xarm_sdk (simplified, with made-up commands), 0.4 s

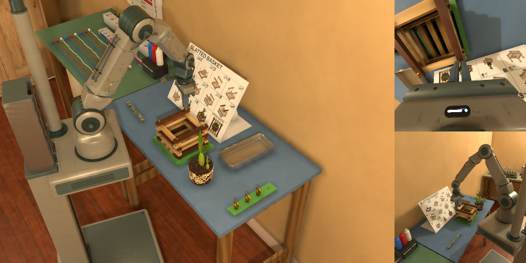R 471 147 152, 0 0 -100, -6 100 0, 5. Base. Camera 55 -1263 1298, 24 71 -66, 94 -33 -2
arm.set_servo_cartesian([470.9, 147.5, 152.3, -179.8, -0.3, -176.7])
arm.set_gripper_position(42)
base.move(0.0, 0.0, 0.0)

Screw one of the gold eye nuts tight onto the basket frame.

arm.set_servo_cartesian([471.0, 147.6, 152.1, -180.0, -0.3, -223.4])
arm.set_gripper_position(0)
base.move(-0.1, 0.0, 0.0)
